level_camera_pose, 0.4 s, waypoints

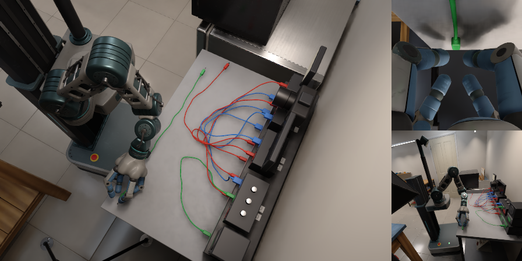R -241 988 168, -40 60 -69, 40 -56 -72, 33, tips 0 -27 157, 25 0 157, 0 25 157, -26 0 157. Base. Camera 1035, 2 93 38, 100 -2 0
R440747292460560431540444428033t500500500i500500500m500500500r500500500 B500500500

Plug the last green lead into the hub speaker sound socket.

R439752292459559430540443429037t500499501i503500501m500503501r497500501
